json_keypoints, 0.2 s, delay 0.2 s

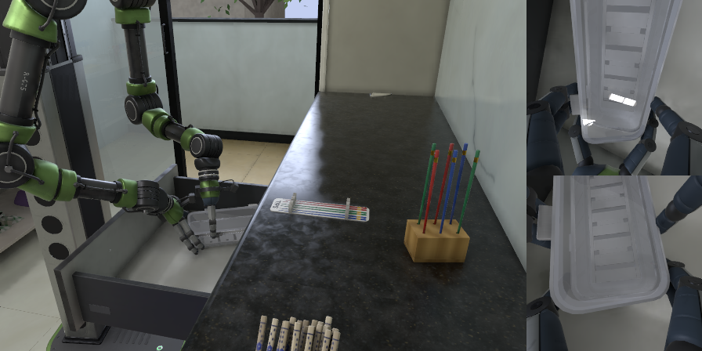R 284 -37 22, 54 14 -83, 24 -97 0, 117, tips 0 -66 145, 12 66 147, -12 70 146. L 332 -24 67, -4 14 -99, 25 -96 -14, 95, tips 0 58 145, 12 -54 146, -12 -55 146. Base. Camera 586 -1111 727, -8 91 -42, 100 8 -1
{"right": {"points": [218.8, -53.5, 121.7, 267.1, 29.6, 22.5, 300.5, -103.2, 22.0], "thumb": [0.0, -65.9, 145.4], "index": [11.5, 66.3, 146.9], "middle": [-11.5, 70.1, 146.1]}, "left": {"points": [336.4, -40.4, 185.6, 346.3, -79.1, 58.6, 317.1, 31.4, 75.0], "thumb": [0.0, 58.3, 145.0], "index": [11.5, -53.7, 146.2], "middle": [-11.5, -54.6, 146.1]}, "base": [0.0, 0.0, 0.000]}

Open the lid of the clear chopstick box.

{"right": {"points": [203.6, -58.7, 145.3, 251.5, 23.9, 46.2, 285.4, -106.5, 45.5], "thumb": [0.0, -67.4, 145.6], "index": [11.5, 65.2, 147.0], "middle": [-11.5, 64.8, 146.0]}, "left": {"points": [336.3, -40.4, 185.8, 344.6, -72.0, 59.8, 319.2, 24.2, 74.1], "thumb": [0.0, 29.4, 144.7], "index": [11.5, -32.9, 146.4], "middle": [-11.5, -32.8, 146.4]}}
